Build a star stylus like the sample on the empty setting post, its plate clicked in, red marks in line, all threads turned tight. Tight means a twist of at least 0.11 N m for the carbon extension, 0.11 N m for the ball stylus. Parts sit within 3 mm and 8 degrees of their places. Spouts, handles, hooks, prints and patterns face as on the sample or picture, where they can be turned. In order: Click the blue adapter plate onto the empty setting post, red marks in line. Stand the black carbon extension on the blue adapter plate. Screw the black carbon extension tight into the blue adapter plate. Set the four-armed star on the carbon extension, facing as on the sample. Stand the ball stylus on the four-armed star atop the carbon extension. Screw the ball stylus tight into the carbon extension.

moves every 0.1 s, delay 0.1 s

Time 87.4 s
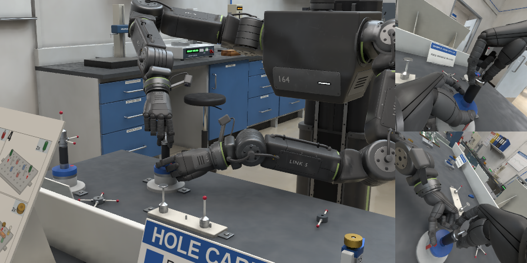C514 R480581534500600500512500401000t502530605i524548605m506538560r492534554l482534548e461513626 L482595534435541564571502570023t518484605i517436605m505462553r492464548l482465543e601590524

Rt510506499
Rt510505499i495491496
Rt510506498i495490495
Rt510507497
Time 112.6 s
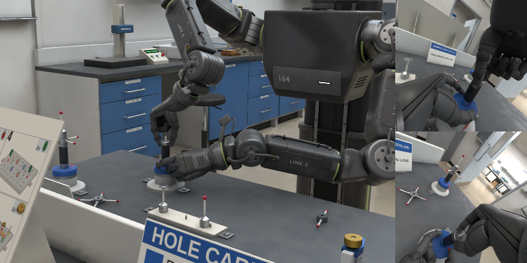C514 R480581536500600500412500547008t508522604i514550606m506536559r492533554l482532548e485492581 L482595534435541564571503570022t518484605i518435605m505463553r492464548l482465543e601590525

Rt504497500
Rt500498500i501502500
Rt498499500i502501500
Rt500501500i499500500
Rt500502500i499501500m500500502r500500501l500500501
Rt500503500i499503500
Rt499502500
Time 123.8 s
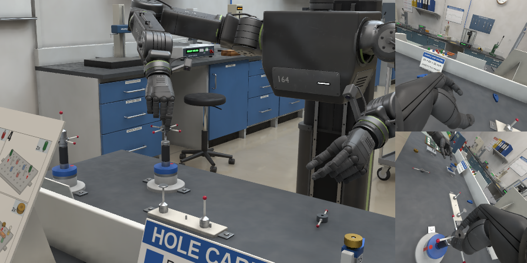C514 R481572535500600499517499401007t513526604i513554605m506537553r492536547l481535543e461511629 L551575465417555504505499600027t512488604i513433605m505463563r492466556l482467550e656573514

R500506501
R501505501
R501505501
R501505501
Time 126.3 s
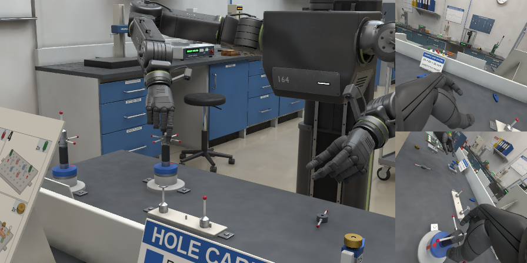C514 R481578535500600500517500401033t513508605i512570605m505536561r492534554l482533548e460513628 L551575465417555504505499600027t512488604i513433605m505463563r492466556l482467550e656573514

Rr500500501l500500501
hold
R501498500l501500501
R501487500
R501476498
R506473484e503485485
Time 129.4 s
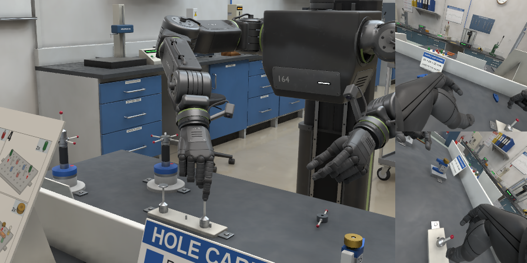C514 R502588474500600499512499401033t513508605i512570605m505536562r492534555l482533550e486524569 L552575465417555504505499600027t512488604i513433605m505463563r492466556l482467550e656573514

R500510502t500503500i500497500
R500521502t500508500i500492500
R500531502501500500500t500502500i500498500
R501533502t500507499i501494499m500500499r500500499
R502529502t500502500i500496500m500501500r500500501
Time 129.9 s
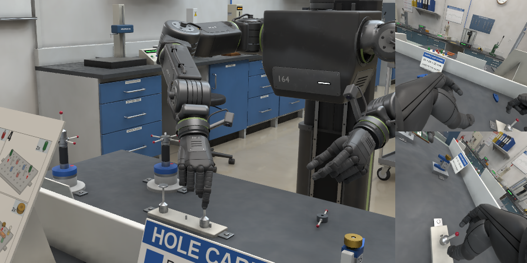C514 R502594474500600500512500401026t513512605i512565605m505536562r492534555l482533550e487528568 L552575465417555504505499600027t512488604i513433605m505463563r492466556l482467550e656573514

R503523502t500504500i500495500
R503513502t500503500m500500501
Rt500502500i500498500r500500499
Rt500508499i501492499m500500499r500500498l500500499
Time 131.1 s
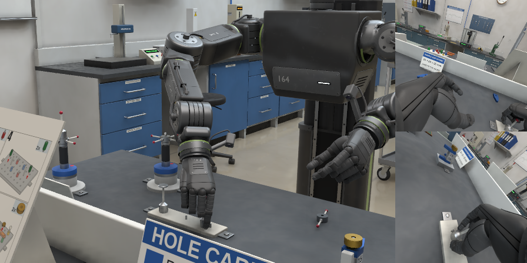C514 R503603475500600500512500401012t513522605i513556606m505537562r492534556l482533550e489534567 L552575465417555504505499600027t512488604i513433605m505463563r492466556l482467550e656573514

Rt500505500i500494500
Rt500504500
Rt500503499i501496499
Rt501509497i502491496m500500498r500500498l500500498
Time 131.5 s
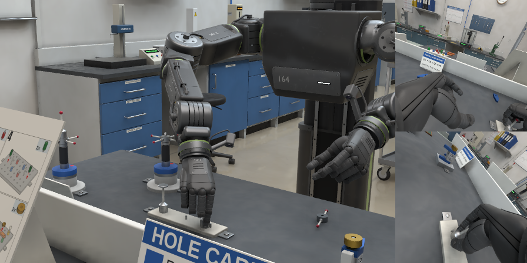C514 R503603475500600500512500401007t513525605i513552606m505537562r492534556l482533550e489534567 L552575465417555504505499600027t512488604i513433605m505463563r492466556l482467550e656573514

Rt501514495i502486494m500500497
Rt501515495r500500497l501500498
Rt501515495i502486495m500500497l501500498
Rm500500497r500500498
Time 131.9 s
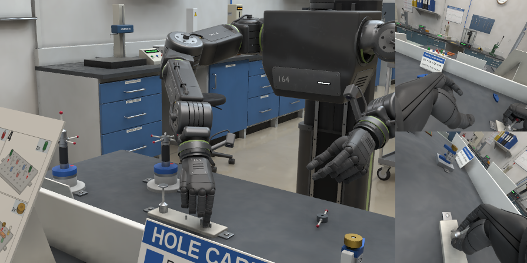C514 R503603475500600500512500401005t513526604i513550605m505537560r492534554l482533548e489534567 L552575465417555504505499600027t512488604i513433605m505463563r492466556l482467550e656573514

Rr500500498l500500498
Rm500500497r500500498l500500498
hold
R500497502m500500498r500500498l500500498 Lt500497500i500503500
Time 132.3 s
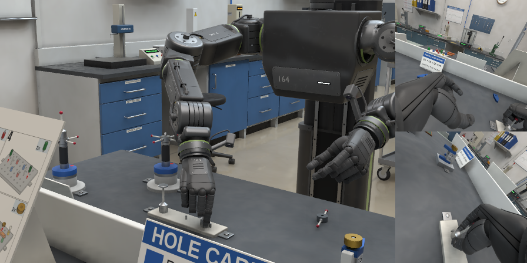C514 R503603475500600500512500401005t513527604i513551605m505537557r492533551l482533546e489534567 L552575465417555504505499600027t512488604i513433605m505463563r492466556l482467550e656573514

R500487503m500500498r500500498 Lt500495500i500505500m500500499
R499473506e493480503 L498499503t502480496i502520496m500500498r500500498l500500498
R495461517 L491501510501504501500t500497500i500503500m500500499r500501500l500500499
R490455529m500501498r500501499l500501499 L481502520501508502500t500502500i500497500m500500501l501500500
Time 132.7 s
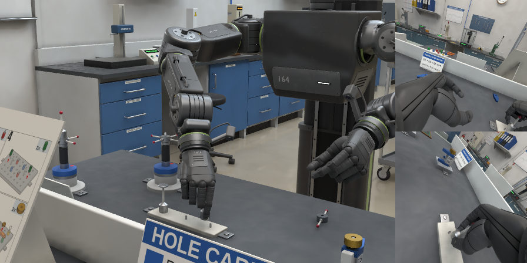C514 R503598475500600500512500401005t513527604i513551605m505537554r492533549l482533544e488531568 L551575465417555504505499600011t513478603i514445604m505463561r492466555l482467549e656573514

R485458543 L469504531501513502500m500500501r500500501l500500501
R481463552500501500500e466464544 L460506540501516503500
R479470558e467468551 L455507544501519503500
R479474560r499501499l500501499e470474554 L453507546502520504500
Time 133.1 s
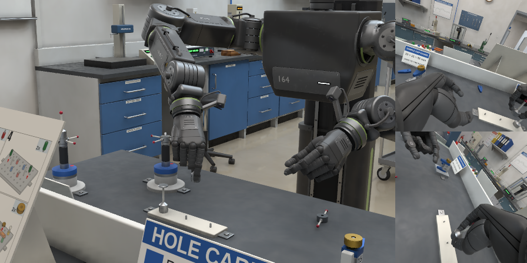C514 R497584490500600499512499401005t513527604i513551605m505538553r492534548l482534543e477517579 L540577476417553518521498598021t513484604i513437605m505463562r492466556l482467550e651576514

R479477561e473480557 L452507547502521504500
R479479561e477485559 L451507548502521504500
R479480561e480490562 L451508548502521503500
R479481561e484494563 L452509547502520503500
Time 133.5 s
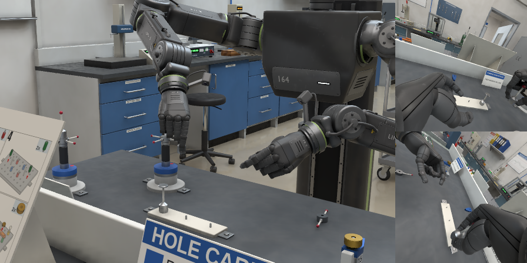C514 R489576510500600499511499401005t513527604i513551605m505538553r491535547l482535543e467508599 L523580493422548540544498590021t513484604i513437605m505463562r492466556l482467550e640580512

R481483556e488499559 L452510547502520503500
R483487550e492503553 L452512547502520504500
R487494539e496504540 L454516546501517503500
R490500530 L456520544501513503500
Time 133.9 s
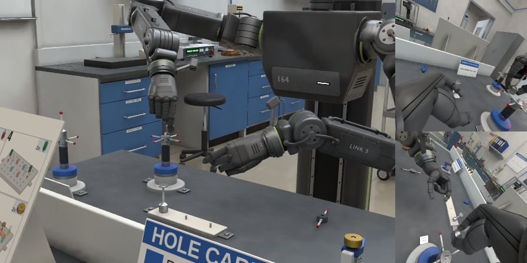C514 R483570529500600499511499401005t513527604i513551605m505538553r491535547l482535543e462507621 L506583510432544559565498576021t513484604i513437605m505463562r492466556l482467550e625582510

R495502518 L460521541
R498501508 L465519538
L471514532
L477509527
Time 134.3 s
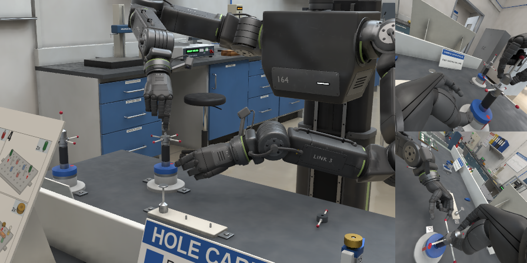C514 R480571535500600500511500401005t513527604i513551605m505538553r491535547l482535543e461509629 L491590524437543565572499570021t513484604i513437605m505463562r492466556l482467550e611586515

L482505521
L485503518
L487501515
L488501514
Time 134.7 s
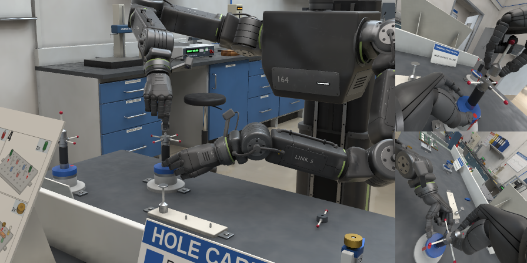C514 R480571535500600500511500401005t513527604i513551605m505538553r491535547l482535543e461509629 L484593532437543565571499570021t513484604i513437605m505463562r492466556l482467550e603589522

L492500510
L497500505
hold
hold
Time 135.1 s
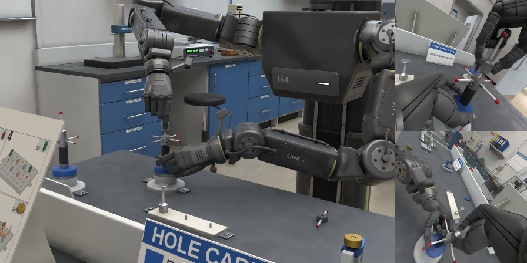C514 R480571535500600500511500401005t513527604i513551605m505538553r491535547l482535543e461509629 L481593535437543565571499570021t513484604i513437605m505463562r492466556l482467550e600590525

hold
hold
hold
R503500500 L502499499
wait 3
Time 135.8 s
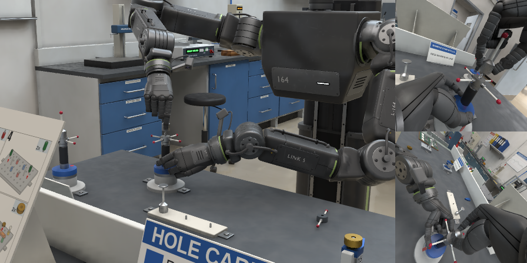C514 R480571535500600500511500401005t513527604i513551605m505538553r491535547l482535543e461509629 L482593535437543565571498570021t513484604i513437605m505463562r492466556l482467550e600590525

R501499500
hold
L501500500t500502500i499499500
L501504500
L501509500499501501500
L501512500
L501514500
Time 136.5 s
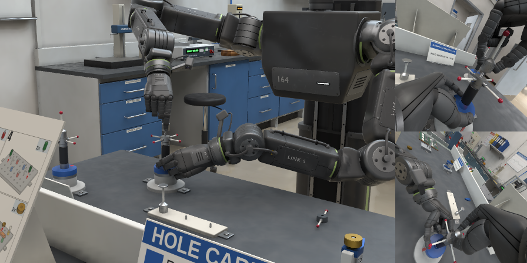C514 R480571535500600500511500401005t513527604i513551605m505538553r491535547l482535543e461509629 L482594534437542565571499570023t512485604i513437605m505463562r492466556l482467550e600590524

L500513501
hold
L499510501t496500501i496499501
Lt495500501i495498501
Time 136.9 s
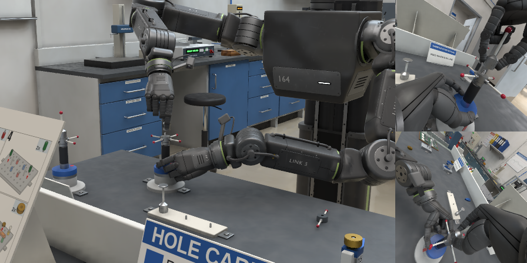C514 R481571535500600500511500401005t513527604i513551605m505538553r491535547l482535543e461509628 L482595534436541565572502570023t516485604i516437605m505463562r492466556l482467550e601590524

Lt494500500
Lt493500500i494497500
hold
Lt492500499i493497499
Li493496500
Lt491500499i492496500
R498501499 Li492496500
R496502499 L500511502
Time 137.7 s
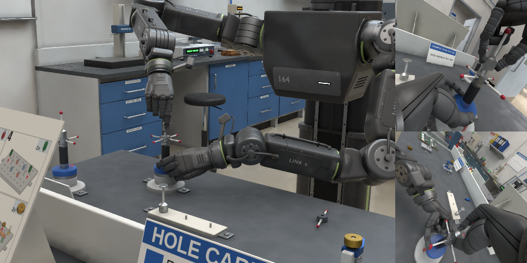C514 R481571535500600500511500401005t513527604i513551605m505538553r491535547l482535543e461509628 L482595534436541565572502570023t514486604i515437606m505463562r492466556l482467550e600590524

R496503499 L500511502501500497500t492500499
R498504499499500500500 L500510501t492500499i492496499
R499504499 Li492496499
R500505500
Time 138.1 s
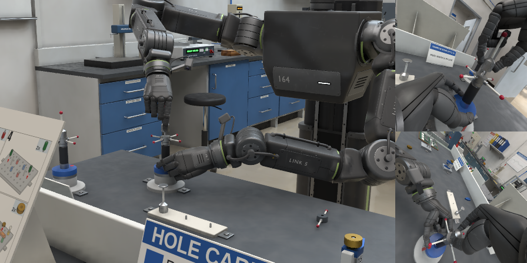C514 R480572535500600500511500401005t513527604i513551605m505538553r491535547l482535543e461509628 L482594534435541565571502570023t513485604i514437606m505463562r492466556l482467550e601590524

R500505500
R500505500 Lt493500500
L500510500i493495500
hold
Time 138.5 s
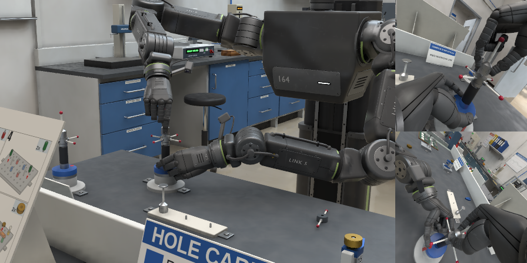C514 R480573535500600499511499401005t513527604i513551605m505538553r491535547l482535543e461510628 L482594534436541565572502570023t512485604i513437605m505463562r492466556l482467550e600590524

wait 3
Li493494499
R499501499
R498501499 Lt494500499
Li493494499
Li493494499
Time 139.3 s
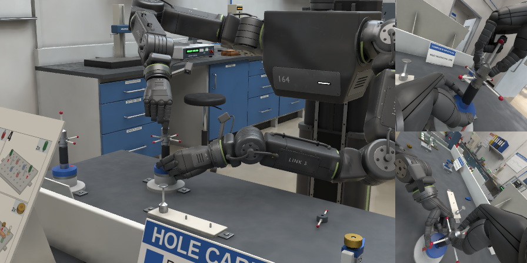C514 R480574535500600499511499401005t513527604i513551605m505538553r491535547l482535543e461510628 L482594534436541565572502570023t512485605i512437605m505463562r492466556l482467550e600590524

hold
Li493494499
Rt500513496r500501499
Rt500506498i501494498m500500501r500500501l500500501 Lt495501500
Rt500496500i500504500m500500502r500499502 Li493494500
Rt499495500i501505500l500499502
Rt495497500i505503500m500500502r500499502
Rt490501500i509499500m500500502r500500502l501499502 Lt495502500
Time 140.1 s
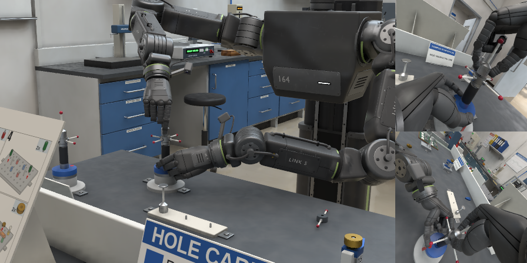C514 R480574535500600499511499401009t513524604i513553605m505538554r491534549l481535544e461510628 L482594534436541565572502570023t512485604i512436605m505463562r492466556l482467550e600590524

Rt489504500i511496500
Rt492506500i507494500m500500502r500500502 Li493493500
Rt499508500i501492499
Rt506512499i495489497l500500501
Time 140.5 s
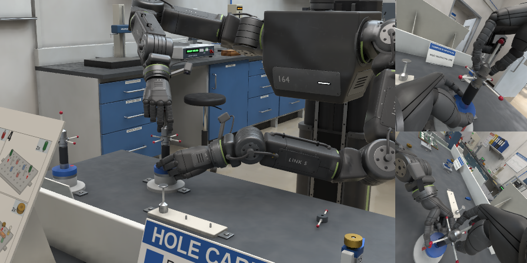C514 R480574535500600499511499401006t502526604i524551605m505538556r491534551l482534546e461510628 L482594534436541565572502570023t512485605i512437605m505463562r492466556l482467550e600590524

R500501500t510513498i493487496
Rt511508499i495490497m500500501 Lt496501499i493492499
hold
Rt510508498i496490496r500500501
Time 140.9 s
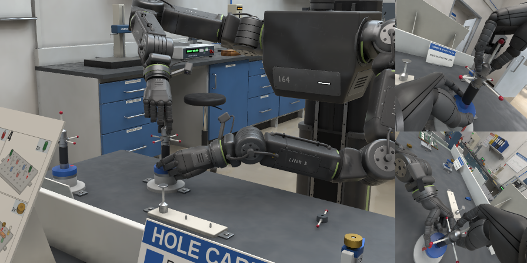C514 R480574535500600499511499401000t505531604i521548606m505538557r491534552l482534547e461510628 L482594534436541565572502570023t512485605i512437605m505463562r492466556l482467550e600590524

Rt510509497i495489495
Rt510510496 Lt496501500i493491500
Rt510511495i496488494
Ri497487495
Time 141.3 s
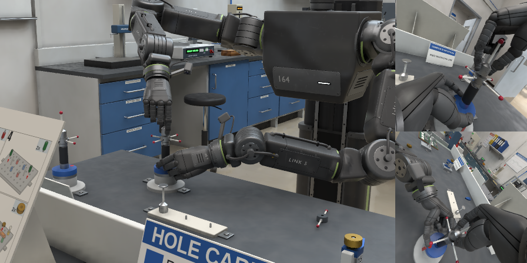C514 R480574535500600499511499401003t508529605i518550606m505538558r491534552l482534547e461510628 L482594534436541565572502570023t512486604i512437605m505463562r492466556l482467550e600590524

hold
Rt507514495 Li493491499
Rt503499500i500501500
Rt502496500i499504500 Li493490499
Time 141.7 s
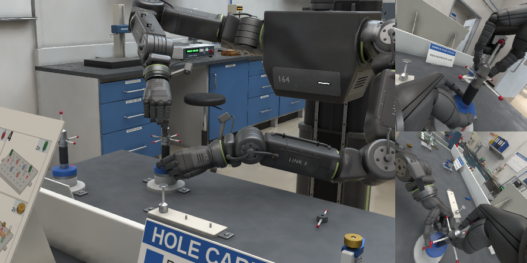C514 R480574535500600499511499401005t513527604i513551605m505538558r491534552l482534547e461510628 L482594534436541565572502570023t512486604i512437606m505463562r492466556l482467550e600590524

Rt501495500i499505500 Lt497501500
Rt497497500i502503500
Rt492500500i508500500
Rt488504500i511496500 Li493490499
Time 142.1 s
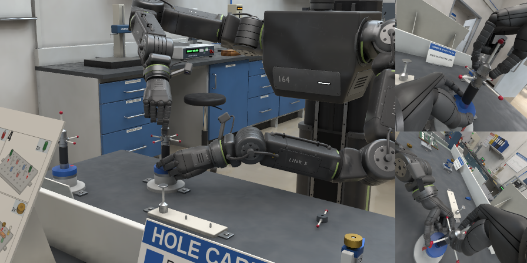C514 R480574535500600499511499401011t514523604i513555605m505538558r491534552l482534547e461510628 L482594534436541565572502570023t512485604i513436605m505463562r492466556l482467550e600590524

Rt489505500i510495500
Rt496507499i504493499
Rt504510499i498490498
Rt509513498i494487496
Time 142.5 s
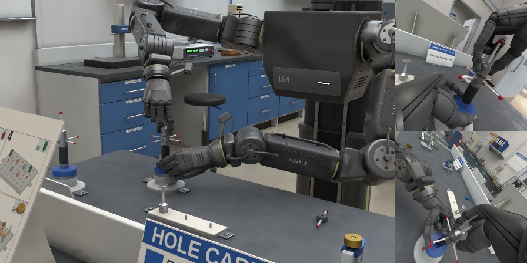C514 R480574535500600499511499401005t502527604i524550605m505538558r491534552l482534547e461510628 L482594534436541565572502570023t512485604i513436605m505463562r492466556l482467550e600590524

Rt511509499
hold
Rt510507498i495490496
Rt510508497i495489495 Li493489499
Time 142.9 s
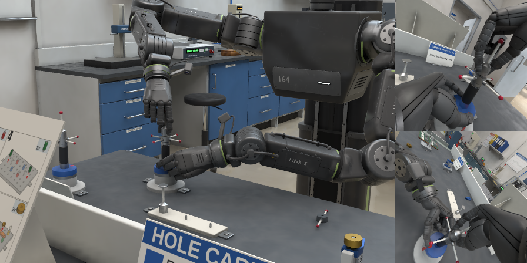C514 R480574535500600499511499401000t505531604i522548606m505538558r491534552l482534547e461510628 L482594534436541565572502570023t512485604i513436605m505463562r492466556l482467550e600590524

Rt510509496i495489495 Lt497502501
Rt510510496i496488495
Rt510511496 L500510500
Rt509512496i498487495 Li493489500
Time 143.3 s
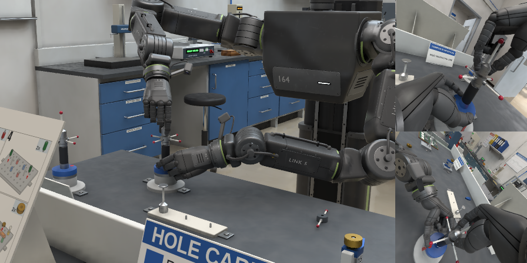C514 R480574535500600499511499401003t508529604i518550606m505538558r491534552l482534547e461510628 L482594534436541565572502570023t513485605i513436605m505463562r492466556l482467550e600590524

Rt508513495
R500500500t504499500i498500500
Rt503497500i498503500 Lt497502499
Rt503495500i498505500
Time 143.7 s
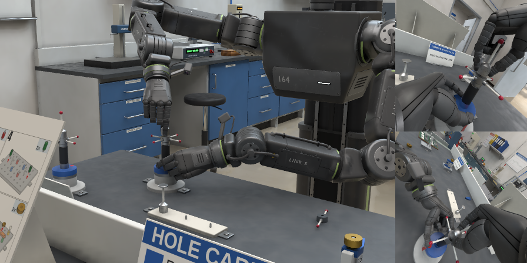C514 R480574535500600499511499401005t512527604i514551606m505538558r491534552l482534547e461510628 L482594534436541565572502570023t513485605i513437606m505463562r492466556l482467550e600590524

Rt500496499i500503499
Rt495498500i505501500
Rt489502500i510498500
Rt488505500i511495500 Li492488499
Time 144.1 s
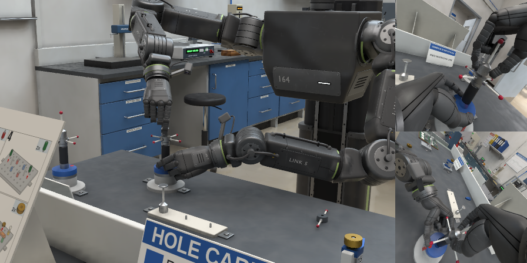C514 R480574535500600499511499401012t512522604i514555605m505538558r491534552l482534547e461510628 L482594534436541565572502570023t513486604i513436606m505463562r492466556l482467550e601590524

Rt493507500i507494500
Rt501509499i501492498
Rt508512498i495488496 Li492488498
Rt510513497i493486495
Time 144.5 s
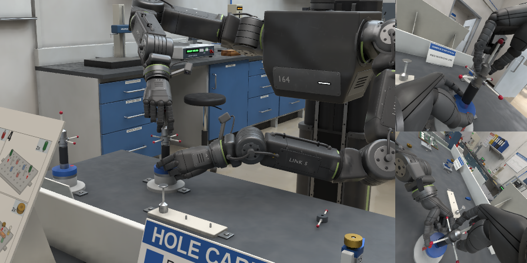C514 R480574535500600499511499401003t502528604i524549605m505538558r491534552l482534547e461510628 L482594534436541565572502570024t512486604i513436606m505463562r492466556l482467550e601590524

Rt510508499i494489497
hold
Rt510508498i496489496
Rt510509497i496489495 Lt498501500
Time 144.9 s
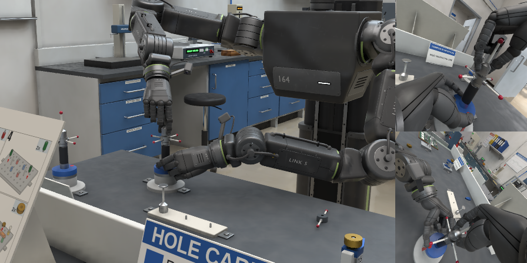C514 R480574535500600499511499401001t505530604i521549606m505538558r491534552l482534547e461510628 L482594535436541565572502570024t512486604i513436605m505463562r492466556l482467550e600590524

Rt510510496i496488494 Li492489499
Ri496488494
Rt509512496
Ri498487495
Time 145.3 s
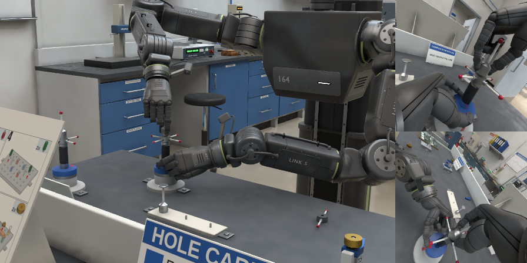C514 R480574535500600499511499401003t509528604i517550606m505538558r491534552l482534547e461510628 L482594535436541565572502570024t512486604i513436605m505463562r492466556l482467550e600590524

Rt508513495
Rt504498500i499501500
Rt503495500i499504500
Rt501495500i499504500 Li492489500
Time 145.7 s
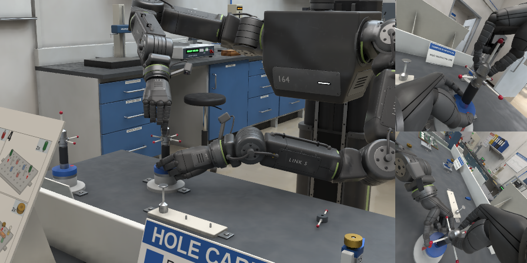C514 R479574535500600499511499401005t513527604i513551605m505538558r491534552l482534547e461510628 L482594535436541565572502570024t512486604i513436605m505463562r492466556l482467550e600590524

Rt497497500i503503500 Lt498500500
Rt491500500i508500500
Rt488504500i512496500
Rt490506500i509494500
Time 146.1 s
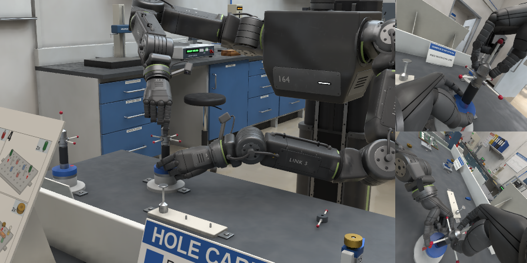C514 R480574535500600499511499401011t510523604i516555605m505538558r491534552l482534547e461510628 L482594534436541565572502570023t512485604i513436606m505463562r492466556l482467550e601590524

Rt497508499i503492499
Rt505511498i496489497 Li492489498
Rt510513498i494487496
Rt511508499i494489497
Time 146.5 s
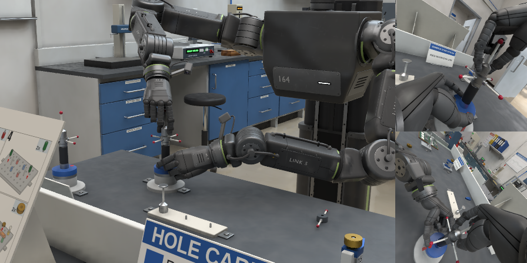C514 R480574535500600499511499401000t503531604i524548605m505538558r491534552l482534547e461510628 L482594534436541565572502570023t512485604i513436606m505463562r492466556l482467550e601590524

hold
Rt510507498i496489496
Rt510508497i496489495
Rt510510496i496488494
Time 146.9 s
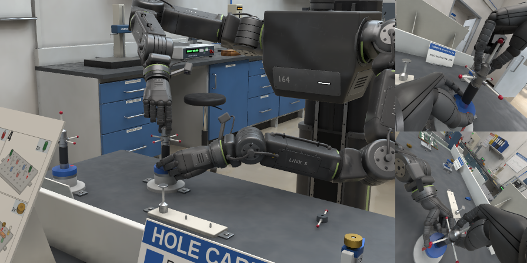C514 R480574535500600499511499401001t506530605i521549606m505538558r491534552l482534547e461510628 L482594535436541565572502570023t513485604i513436605m505463562r492466556l482467550e600590524

Ri495488494 Li491489499
Rt509511496
Rt509512495i498487495
hold
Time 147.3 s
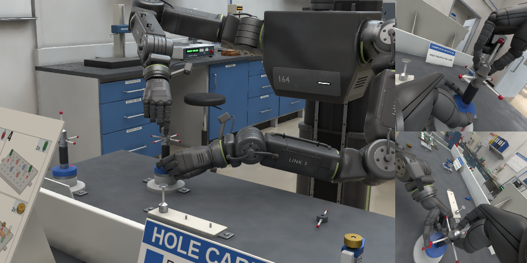C514 R480574535500600499511499401004t509528604i515550605m505538558r491534552l482534547e461510628 L482594535436541565572502570023t513485604i513436605m505463562r492466556l482467550e600590524

Rt504499500i499500500
Rt504496500i499503500
Rt503495500i499505500
Rt500496500i501503500
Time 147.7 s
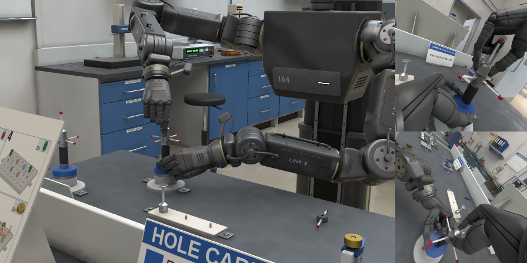C514 R480574535500600499511499401007t512526604i513552606m505538558r491534552l482534547e461510628 L482594535436541565572502570023t512486604i513436605m505463562r492466556l482467550e600590524

Rt493499500i506501500
Rt488503500i510497500
Rt488505500i511495500
Rt494507500i506494499
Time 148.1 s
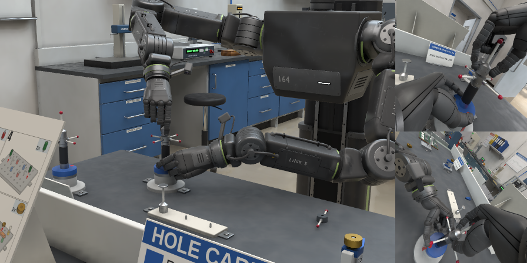C514 R480574535500600499511499401011t508523604i518554606m505538558r491534552l482534547e461510628 L482594535436541565572502570024t512485604i513436605m505463562r492466556l482467550e600590524

Rt502510499i499491498 Li492489500
Rt509513498i494487496
Rt510512498i493486496
Rt511507499i495489497
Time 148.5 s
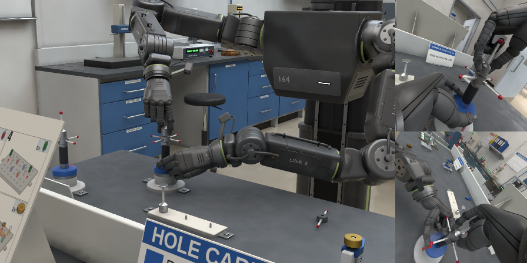C514 R480574535500600499511499401000t504531604i523548605m505538558r491534552l482534547e461510628 L482594534436541565572502570023t512485604i513436606m505463562r492466556l482467550e601590524

Rt510507498
Rt511508497i496489495 Li492489498
hold
Rt510510496i495488494 Lt499501500i492488498
